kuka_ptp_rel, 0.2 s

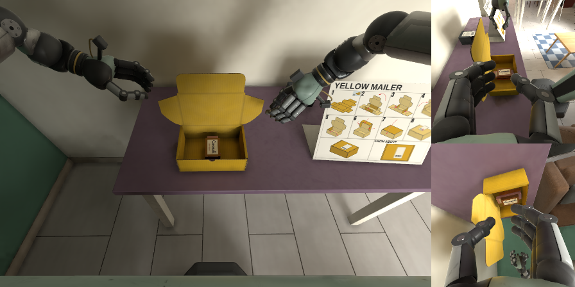R joints 114 50 -120 94 -46 37 -26, 593 -188 234, 5 59 -80, -99 14 5, 28, tips 0 -23 145, 23 22 146, 0 22 147, -23 22 146. L joints 84 57 -73 81 -68 51 122, 587 201 319, -2 -89 -46, -99 7 -9, 28, tips 0 23 145, 23 -22 146, 0 -22 147, -23 -21 146. Torso joints 718. Base. Head 0 52. Camera 130 0 657, 61 0 -79, 0 -100 0

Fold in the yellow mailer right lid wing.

R: PTP_REL {A1 -2.02, A2 -6.38, A3 -2.38, A4 -13.30, A5 0.78, A6 9.50, A7 -10.82}
R: GRIP(27.8)
R: SET_middle({middle_x 0.0, middle_y 0.1, middle_z -1.1})
L: PTP_REL {A1 0.17, A2 -6.27, A3 0.01, A4 -8.23, A5 0.83, A6 0.48, A7 2.50}
L: GRIP(28.0)
